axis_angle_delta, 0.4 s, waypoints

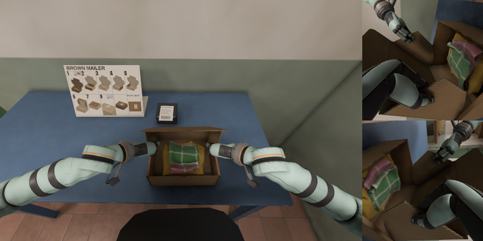R 353 -130 220, 65 -2 -76, 17 98 12, 0, tips 10 25 105, 17 35 103, 4 40 103. L 363 95 224, 65 -3 -76, -9 99 -12, 1, tips 11 -24 105, 19 -35 103, 3 -42 103. Base. Head -2 49. Camera 79 -2 702, 64 -2 -77, -3 -100 0

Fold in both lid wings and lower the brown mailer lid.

right position: -1.3 0.1 -2.5; rotation: -0.07 -1.00 0.00 8.4; gripper: 0.0; thumb: -0.1 1.3 -0.3; index: -0.1 -0.7 -0.3; middle: 0.0 0.0 0.0
left position: -1.3 0.0 -2.6; rotation: -0.04 -1.00 0.01 8.3; gripper: 0.0; thumb: 0.1 -1.4 -0.4; index: -0.3 0.5 -0.2; middle: 0.0 0.0 0.1
base: 0.0 0.0 0.0
head: 0.1 -0.1
